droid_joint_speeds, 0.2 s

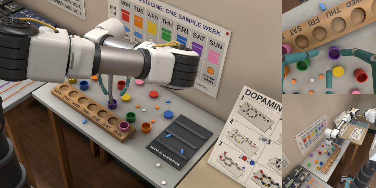R joints 67 46 -99 120 63 -77 52, 451 -146 873, 0 0 -100, 90 44 0, 55, tips 0 -34 200, 30 17 199, -29 17 199. Torso joints 489. Base. Camera -352 -718 1805, 64 36 -68, 51 -86 2

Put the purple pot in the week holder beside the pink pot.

[-0.07, -0.10, -0.12, -0.17, -0.13, 0.16, -0.07, 0.69, 0.000, 0.000, 0.000, 0.000, 0.000, 0.000, 0.000, 0.000, 0.000, 0.002, 0.000, 0.000, 0.00]
